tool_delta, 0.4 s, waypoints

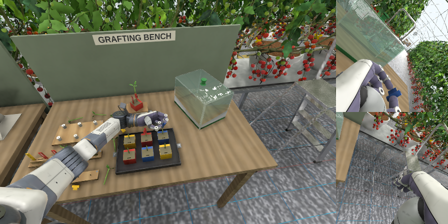R 588 253 118, 0 100 0, 26 0 97, 96, tips 15 -12 123, 21 106 124, 4 106 125, -13 107 122, -28 104 102. L -14 549 460, 76 3 -65, -65 4 -76, 5, tips 17 -32 107, 18 -60 108, 6 -44 68, -10 -41 60, -22 -40 54. Base. Head 15 45. Camera 664, 0 71 71, 100 0 0

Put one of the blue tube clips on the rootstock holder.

R500500500 L489501500500499499497t499499499i500503498m500500500r500500500l500500500 B500500500
